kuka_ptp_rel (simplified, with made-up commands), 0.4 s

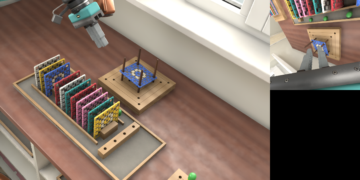R joints 4 -4 106 -41 75 12, 623 -182 991, 6 -64 -77, 12 77 -63, 16. Camera -34 -667 1593, 64 33 -70, 55 -83 11

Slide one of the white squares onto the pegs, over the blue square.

PTP_REL {A1 6.70, A2 -4.99, A3 3.56, A4 17.14, A5 -3.43, A6 -9.58}
